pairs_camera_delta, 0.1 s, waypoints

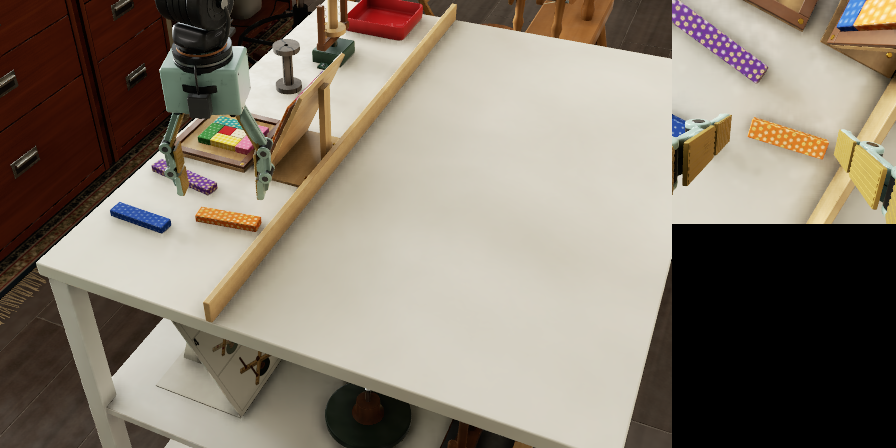R -193 -67 1436, 3 77 64, 99 5 -11, 124. Base. Camera 1716, -2 -78 -63

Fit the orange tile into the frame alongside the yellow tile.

position x=+6 y=+28 z=-3 rotation rx=-0.4 ry=+6.4 rz=+5.4 | base forward=+0 left=+0 turn_left=+0.0
